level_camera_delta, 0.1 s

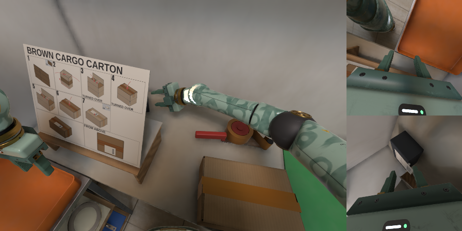R -76 469 486, -80 45 39, 26 86 -44, 45. L -359 396 148, -4 99 -16, -98 -1 17, 55. Base. Head 0 50. Camera 588, 0 77 64, 100 0 0

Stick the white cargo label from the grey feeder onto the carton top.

R483528493484508514500 L499500500 B500500500
